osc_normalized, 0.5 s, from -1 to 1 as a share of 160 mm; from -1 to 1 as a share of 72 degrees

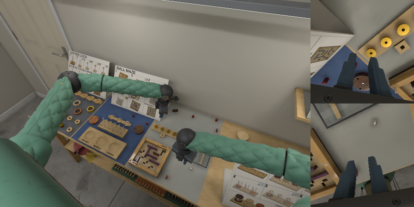R 555 -119 131, 0 0 -100, -19 -98 0, 21. L 790 123 118, 0 15 -99, -83 -55 -9, 21. Base. Camera 148 -210 989, 59 34 -73, 47 -88 -4

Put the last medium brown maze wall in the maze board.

[0.078, -0.311, 0.055, -0.004, 0.003, -0.029, 0.62, 0.715, -0.221, -0.086, 0.063, -0.005, -0.013, 0.62, 0.000, 0.000, 0.000]
